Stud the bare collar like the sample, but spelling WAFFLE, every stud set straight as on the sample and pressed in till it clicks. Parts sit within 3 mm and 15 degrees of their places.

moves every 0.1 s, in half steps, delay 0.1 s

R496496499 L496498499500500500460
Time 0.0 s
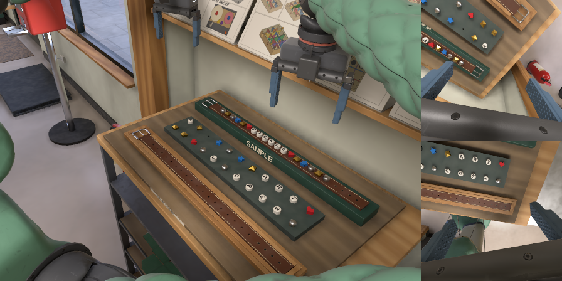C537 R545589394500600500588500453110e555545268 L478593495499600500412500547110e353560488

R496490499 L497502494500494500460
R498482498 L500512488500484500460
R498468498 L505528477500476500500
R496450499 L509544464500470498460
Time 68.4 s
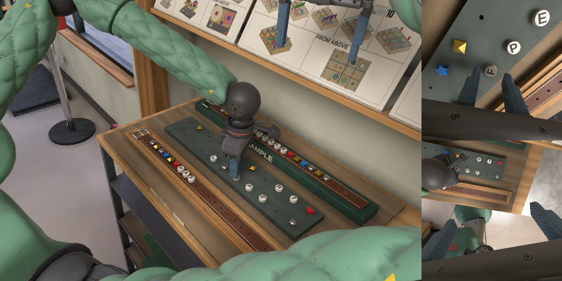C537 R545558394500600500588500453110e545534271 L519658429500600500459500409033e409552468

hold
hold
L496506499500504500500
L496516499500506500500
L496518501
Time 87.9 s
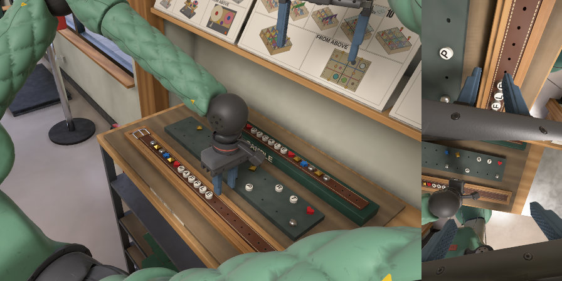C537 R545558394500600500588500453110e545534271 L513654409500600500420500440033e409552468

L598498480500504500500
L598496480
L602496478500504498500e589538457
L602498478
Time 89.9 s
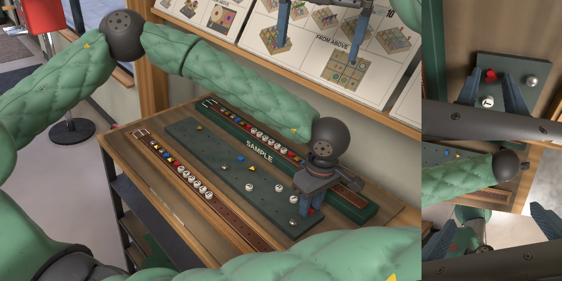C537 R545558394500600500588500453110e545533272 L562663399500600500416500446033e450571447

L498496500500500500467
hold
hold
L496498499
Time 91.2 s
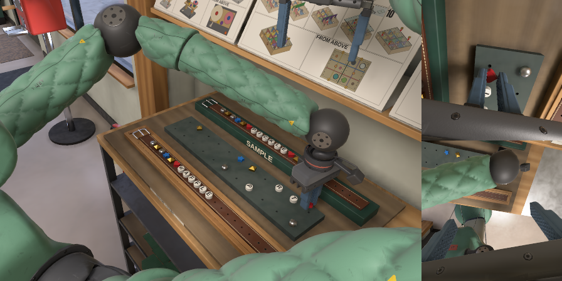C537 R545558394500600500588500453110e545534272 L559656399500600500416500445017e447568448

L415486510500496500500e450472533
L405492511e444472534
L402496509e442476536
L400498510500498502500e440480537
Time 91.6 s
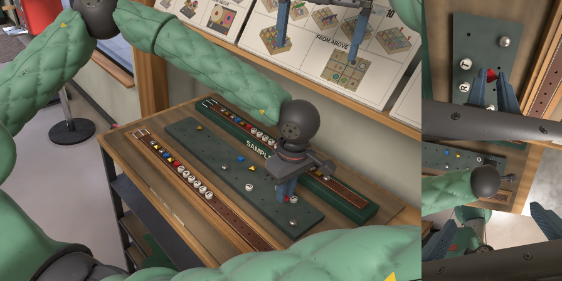C537 R545558394500600500588500453110e545533272 L543653401501600500417501443017e434559455

L400498510500496502500e438482535
L401498512498496502500e438484533
L409496511
L414496508500498500500
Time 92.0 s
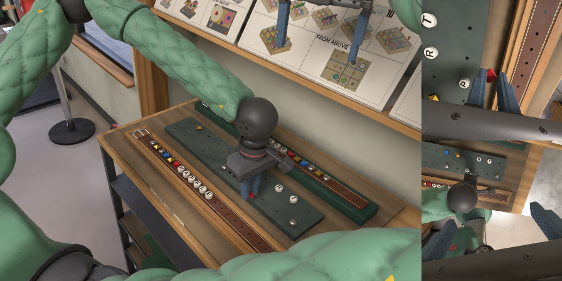C537 R545558394500600500588500453110e545534272 L522653404500600500419500442017e419553462

L428502506500496500500
L444504506
L462506503500498502500
L476506501
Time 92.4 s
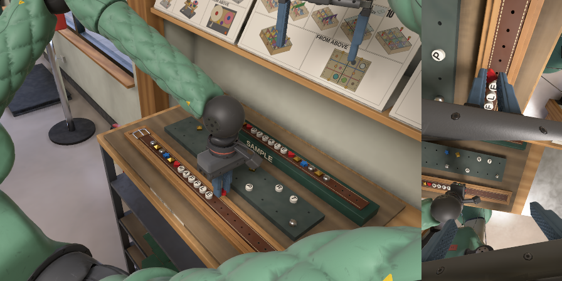C537 R545558394500600500588500453110e545534271 L507654406501600500420501440017e408550467

hold
hold
hold
L496508501
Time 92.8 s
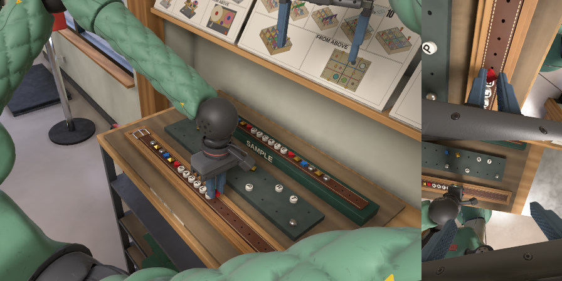C537 R545558394500600500588500453110e545534271 L505655406500600500420500440017e406550468

L496518501e512510502
L496522499
L498518498
L498514498
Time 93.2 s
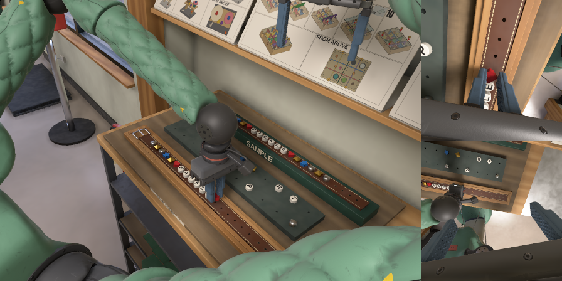C537 R545558394500600500588500453110e545534272 L504659406500600500420500440017e407551468

L498512500
L498512500
L496510499
L496512499
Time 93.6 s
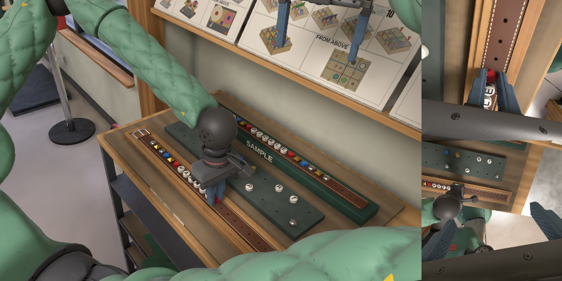C537 R545558394500600500588500453110e545534272 L504661406500600500420500440017e409552468

L496516499
hold
hold
hold
L498504500
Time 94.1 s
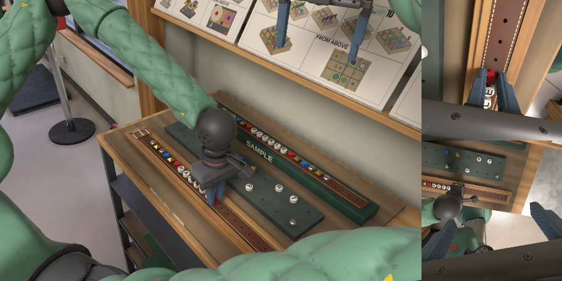C537 R545558394500600500588500453110e545534272 L504662406500600500420500440017e409552468

L498498500500500500516
hold
hold
L496496499
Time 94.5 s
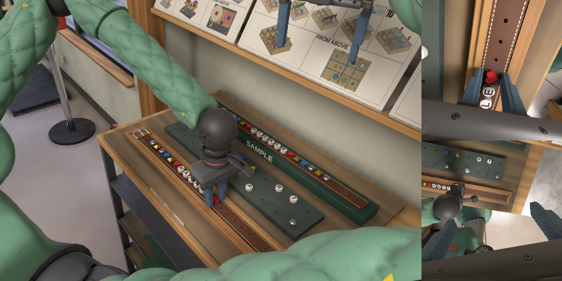C537 R545559394500600500588500453110e545534272 L505662406500600500420500440033e409552468

L496494499
L496482499
L498472500
L495468511500504500500
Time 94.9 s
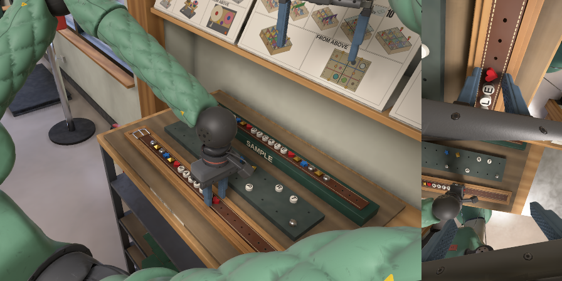C537 R545558394500600500588500453110e545534271 L504660406500600500420500440033e408552468

L493470525500510500500e482504513
L490476546500514498500
L489482566500516500500
L486490585500516500500
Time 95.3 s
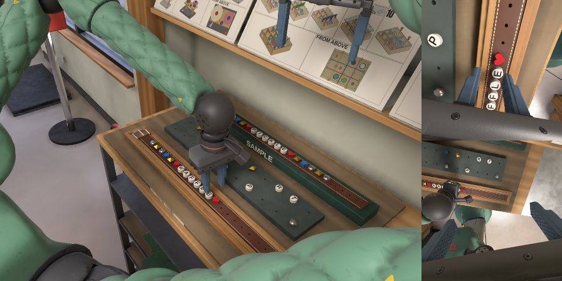C537 R545558394500600500588500453110e545534272 L503655413500600500416500446033e402551471

L483496595500516500500e456534545
L482498601500516500500e453534543
L482498601500516500500e455536541
L482498603502518500500e457540538
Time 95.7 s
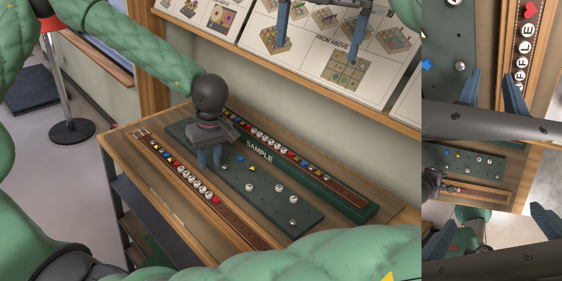C537 R545558394500600500588500453110e545534271 L500654434500600500410500457033e391557480

L483496599502518500500e460536532
L483496599500516500500e462536532
L483498599500516500500e466536529
L483498599502516500500e467536527
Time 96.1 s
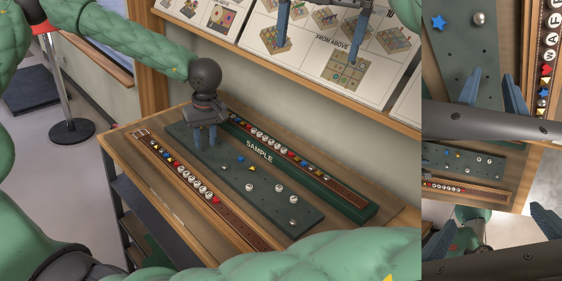C537 R545558394500600500588500453110e545534271 L497654456500600499405500468033e380564487

L481498599502516500500e471536524
L483496593502516500500e475534522
L484498587502516500500e480532519
L488508570500516500500e488532518
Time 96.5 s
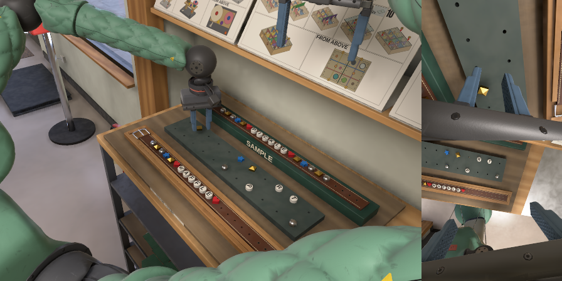C537 R545558394500600500588500453110e545534271 L494654476500600500402500480033e372570492

L491516554500516500500
L493518535502514500500
L493516521502510500500
L495508509
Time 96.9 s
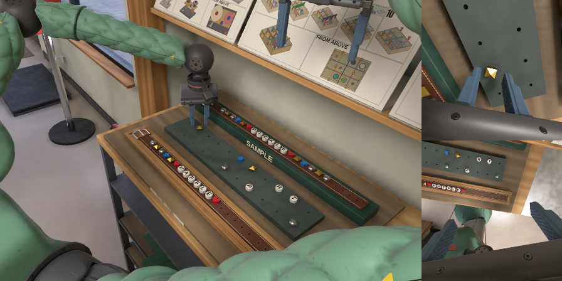C537 R545558394500600500588500453110e545534271 L493658487500600500400500491033e369575495

hold
hold
hold
L500506500
L500516500
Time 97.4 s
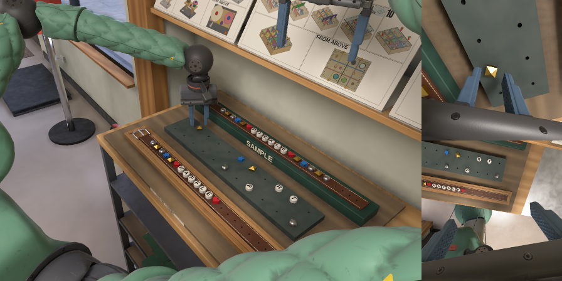C537 R545558394500600500588500453110e545534271 L492659488500600500400500492033e369576496

L500518500
L498514498
hold
hold
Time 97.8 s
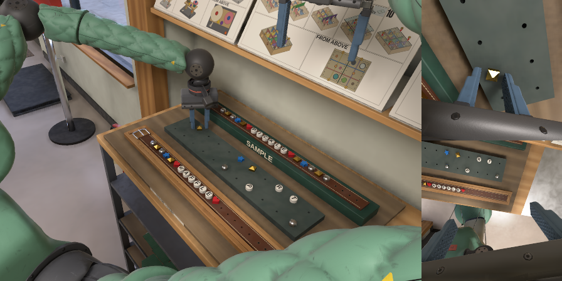C537 R545558394500600500588500453110e545534271 L493662488500600500400500492033e370578496

hold
L498498500500500500467
hold
hold
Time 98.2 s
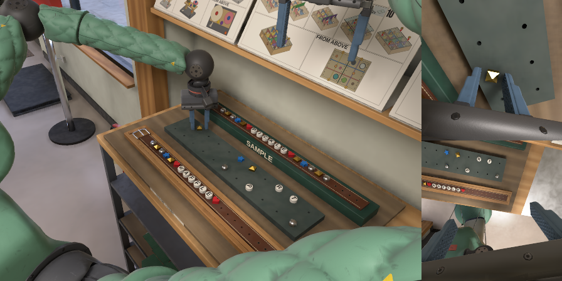C537 R545558394500600500588500453110e545534271 L493663488500600500400500492033e370578496

hold
L496496499
hold
L498490498
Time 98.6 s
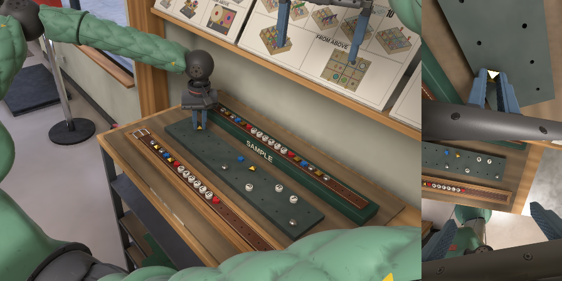C537 R545558394500600500588500453110e545534271 L493663488500600500400500492016e370578496

L498478498
L499466492500498498500
L501462482500492498500e509482491
L505464461500488500500
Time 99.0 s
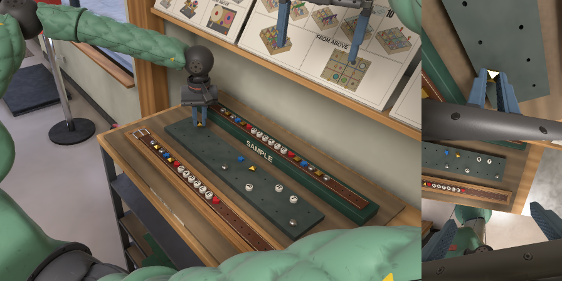C537 R545558394500600500588500453110e545534271 L493658487501600500400501490016e369577496

L510470438500486500500
L513482417500484500500
L515490403498484500500e544476480
L515496393498484500500
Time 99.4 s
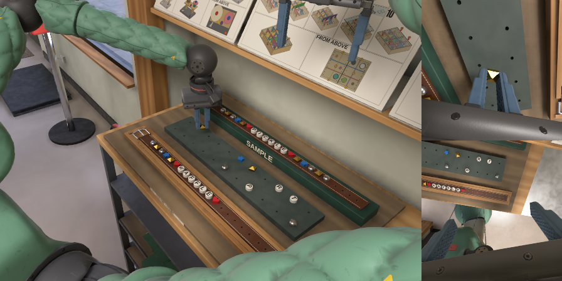C537 R545558394500600500588500453110e545534271 L496653473500600500402500480016e372571492

L517496389500482500500
L517496389500482500500
L517498391498484500500e559478474
L517498391498484498500e562476469
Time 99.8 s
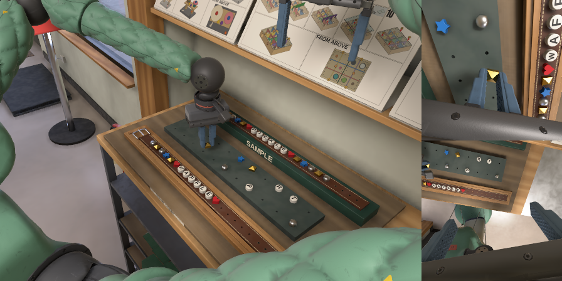C537 R545558394500600500588500453110e545534271 L500653450500600500406500467016e382564487

L517496393500484498500e562476465
L515498391500482500500e565478463
L517496391500482500500e569478458
L516496397498484500500e565480459
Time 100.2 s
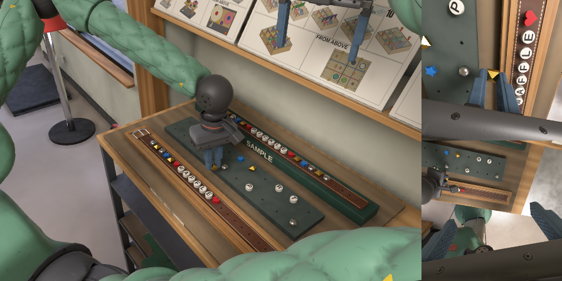C537 R545558394500600500588500453110e545534271 L504653427500600501410500455016e394557478

L515498403498484500500
L512500414500484498500
L509504432500484498500
L505504449500484500500
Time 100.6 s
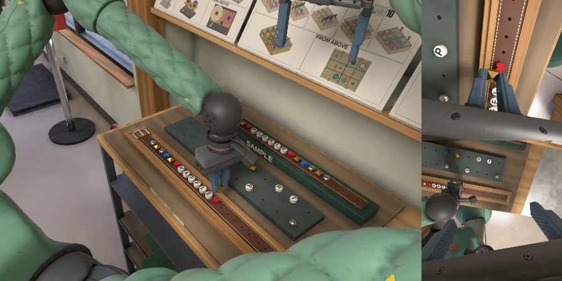C537 R545558394500600500588500453110e545534271 L507654407500600501416500445016e406551469

L504504469500488500500
L500502484500494500500
L497500494
L498498498
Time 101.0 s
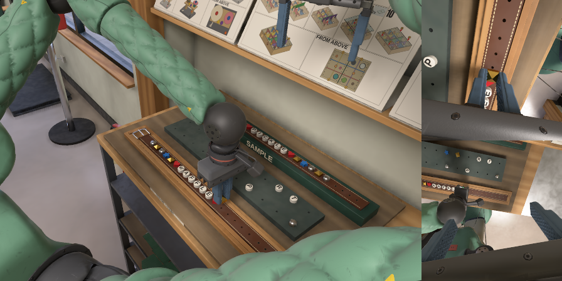C537 R545558394500600500588500453110e545534272 L508655401500600501421500439016e411549464

L498498498
hold
L498502498
L496512501
L496520501
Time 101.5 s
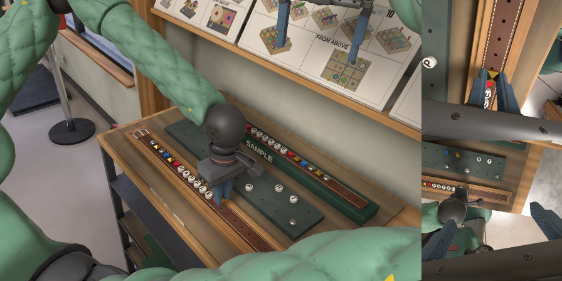C537 R545558394500600500588500453110e545534272 L508656401500600500421500439016e412550464

L496520499
L498518498e514510500
L498514498
L498512498
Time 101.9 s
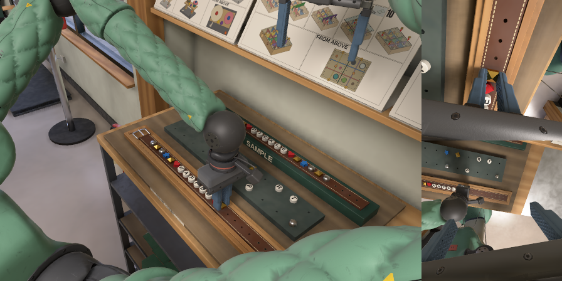C537 R545558394500600500588500453110e545534272 L508661401500600500421500439016e413551464

L498510498500500498500
L498510500
L498514500
L498514500
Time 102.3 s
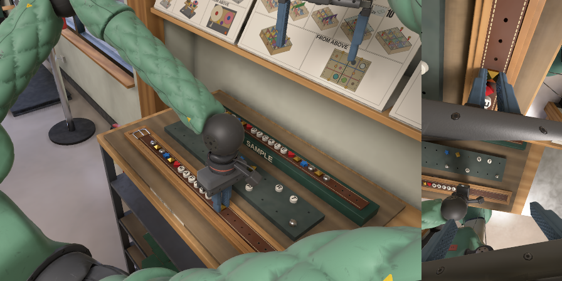C537 R545558394500600500588500453110e545534272 L508662401501600500421501439016e414551465

hold
hold
L498506498
L498498498500498500517
hold
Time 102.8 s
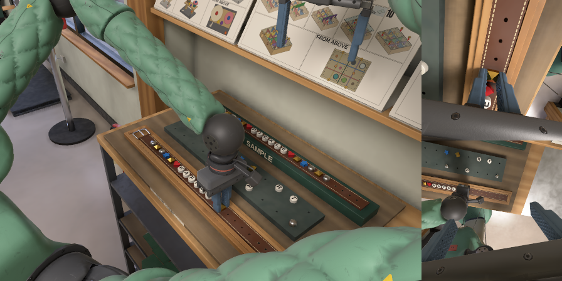C537 R545559394500600500588500453110e545534272 L508662401500600500421500439016e414552465

L498498498500500500500
L496496499
L496492499
L498482500
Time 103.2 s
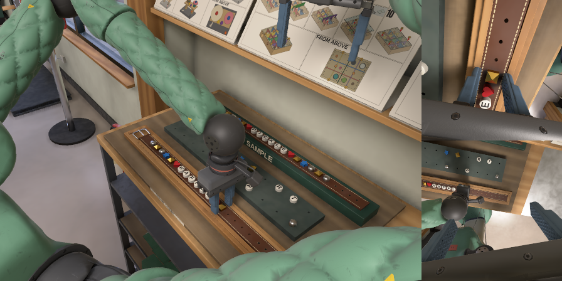C537 R545558394500600500588500453110e545534272 L508662401500600500421500439033e414552465

L498472502
L501468510500494500500
L505470523500486500500
L512476545500482500500e491498505
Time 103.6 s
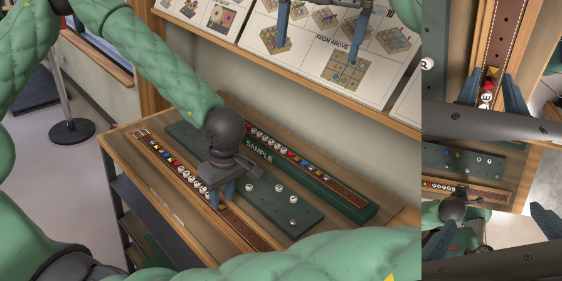C537 R545558394500600500588500453110e545534272 L509658402500600500422500438033e412550465

L519482566500480500500e489504510
L523490582500480500500
L527496591500480500500
L528496597502480500500
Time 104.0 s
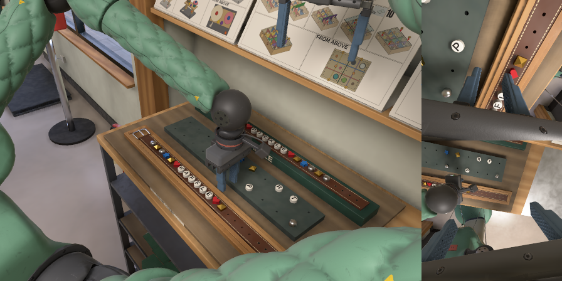C537 R545558394500600500588500453110e545534272 L513654415500600500431500427033e408550467

L530496599502478500500e500522518
L526498589500478500500e506520513
L523500582500480498500
L520506568502480498500
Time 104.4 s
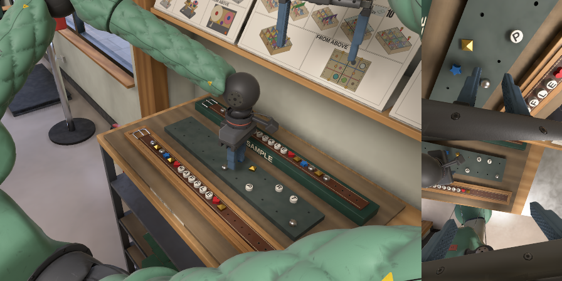C537 R545558394500600500588500453110e545534271 L519654435499600500444499417033e406554471

L515514552502480500500
L509518537502482500500
L505518522502488500500
L501510510
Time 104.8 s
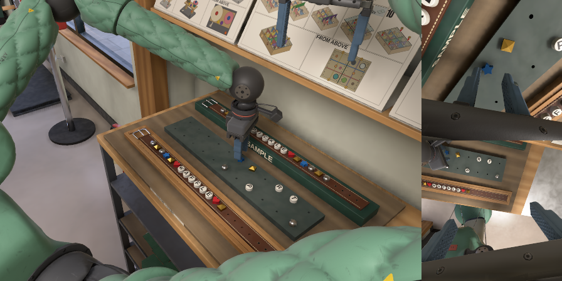C537 R545558394500600500588500453110e545534271 L523657447500600500456500410033e407557473

L498500502500498500500
hold
hold
L498508498
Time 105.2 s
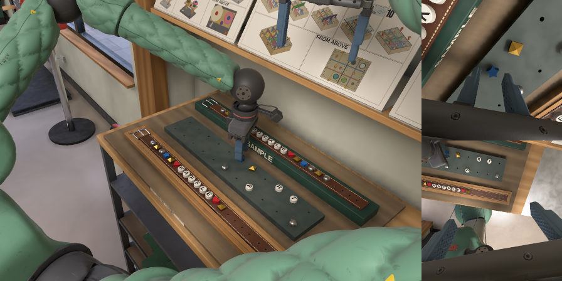C537 R545558394500600500588500453110e545534271 L524659449500600500458500409033e408558473

L498516498
L498518498
L498512498
hold
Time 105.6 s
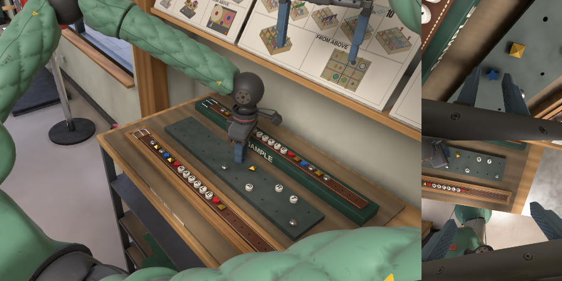C537 R545558394500600500588500453110e545534271 L524662449500600500458500409033e408559474

hold
L496496499500500498467
hold
hold
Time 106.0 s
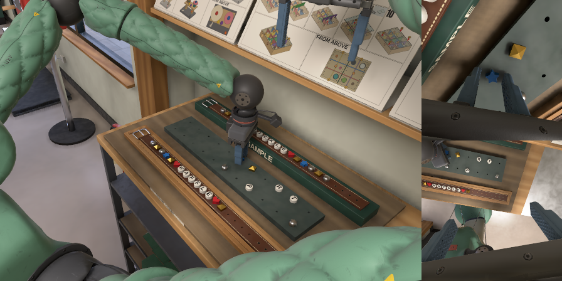C537 R545558394500600500588500453110e545534271 L524663449500600500458500409033e408560474

hold
L498496498
L498484498
L497470496e505494493
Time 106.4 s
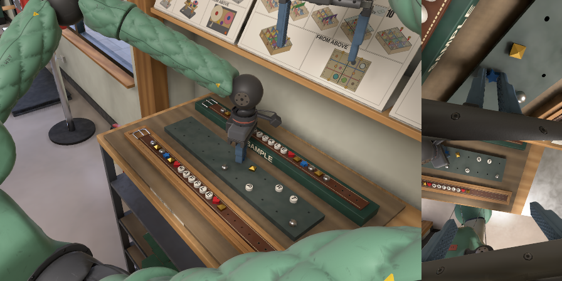C537 R545558394500600500588500453110e545534271 L524662448500600500458500409018e408560474

L494462487500506500500
L492462473500512500500
L487468449500518500500
L482476430500520500500
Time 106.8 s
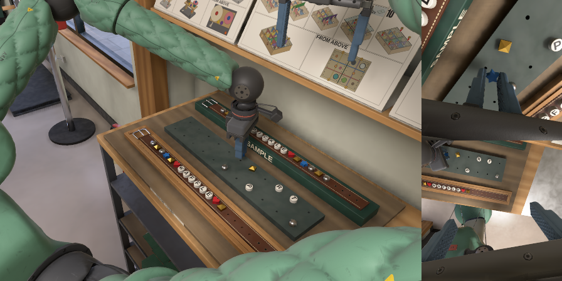C537 R545558394500600500588500453110e545534271 L523655445500600500453500412018e407556472

L477484408500522500500e517486479
L476494396500520500500
L475496390500520500500
L475498392500522500500
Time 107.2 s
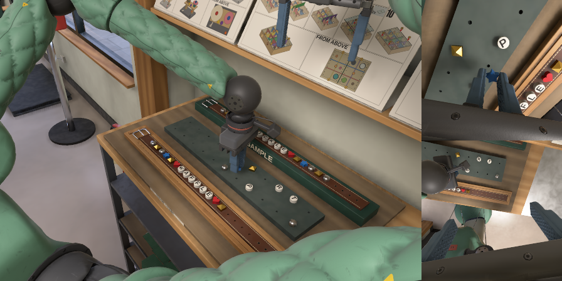C537 R545558394500600500588500453110e545534271 L518653425500600501440501420018e408552468

L476496398498522500500e531494476
L477498406498520500500
L481500424500520500500
L484506440500520500500
